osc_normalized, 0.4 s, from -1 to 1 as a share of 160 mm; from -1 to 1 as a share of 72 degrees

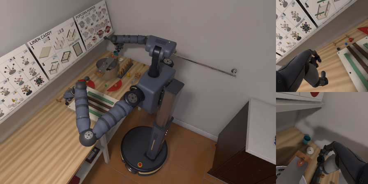R 662 -325 1052, 0 1 -100, 29 -96 -1, 21, tips 15 29 124, 24 65 125, 5 65 125, -10 43 56, -22 41 51. L 431 399 1124, 0 0 -100, -95 -30 0, 20, tips 16 -23 106, 17 -71 107, 6 -44 74, -10 -40 66, -22 -39 60. Base. Camera -334 761 2090, 36 -56 -75, -79 -60 7

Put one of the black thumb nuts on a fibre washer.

[0.185, 0.199, -0.070, 0.001, 0.000, 0.136, 0.88, -0.001, 0.025, -0.009, -0.002, -0.010, -0.005, -0.003, -0.013, -0.002, 0.000, 0.000, 0.000, 0.000, 0.000, 0.000, 0.000, 0.000, 0.000, 0.000, 0.000, 0.000, 0.60, 0.000, 0.000, 0.000, 0.000, 0.000, 0.000, 0.000, 0.000, 0.000, 0.000, 0.000, 0.000, 0.000, 0.000, 0.000, 0.000, 0.000, 0.000]
